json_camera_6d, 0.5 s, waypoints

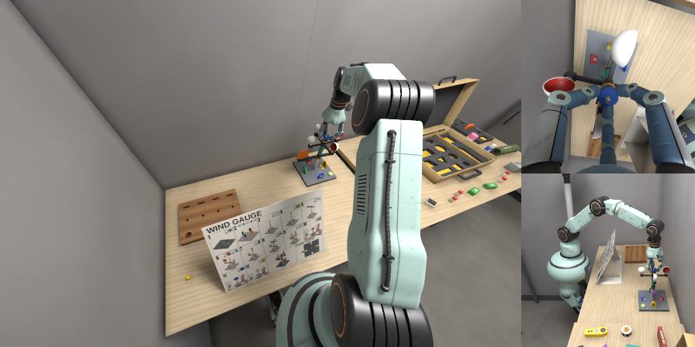R 302 -173 801, 1 62 79, 3 79 -62, 26, tips 0 -21 146, 19 10 146, -18 10 146. Base. Camera 771, 0 -62 -78
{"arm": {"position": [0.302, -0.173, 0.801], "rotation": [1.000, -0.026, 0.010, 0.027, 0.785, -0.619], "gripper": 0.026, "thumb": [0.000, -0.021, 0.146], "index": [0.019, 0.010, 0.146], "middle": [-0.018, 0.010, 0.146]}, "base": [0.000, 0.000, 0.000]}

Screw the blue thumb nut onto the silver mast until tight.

{"arm": {"position": [0.302, -0.173, 0.801], "rotation": [0.769, -0.508, 0.388, 0.639, 0.600, -0.481], "gripper": 0.036, "thumb": [0.000, -0.025, 0.147], "index": [0.022, 0.012, 0.147], "middle": [-0.022, 0.013, 0.147]}, "base": [0.000, 0.000, 0.000]}
